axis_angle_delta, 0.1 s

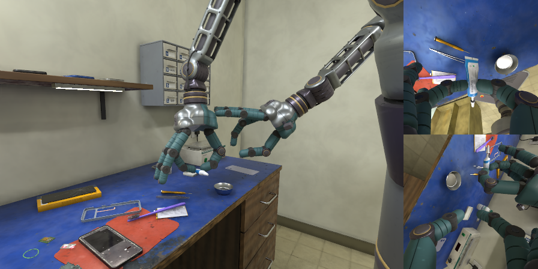R 565 279 169, 22 75 -63, 1 64 77, 30, tips 0 -31 232, 37 164 206, 0 27 234, -37 164 207. L 485 459 99, -15 -1 -99, 23 -97 -3, 17, tips 0 27 209, 37 -130 230, 0 -18 210, -37 -129 230. Camera -229 556 336, 98 -15 -14, -15 -99 1

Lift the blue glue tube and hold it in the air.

right position: -2.7 0.7 0.1; rotation: 0.81 0.20 -0.56 7.2; gripper: 3.1; thumb: 0.0 0.0 0.0; index: 0.0 0.0 0.0; middle: 0.0 0.0 0.0
left position: 0.9 0.0 0.6; rotation: -0.03 0.14 0.99 8.6; gripper: 0.2; thumb: 0.0 -1.2 -0.8; index: 0.0 0.4 0.2; middle: 0.0 1.4 -0.7; ring: 0.0 0.4 0.2
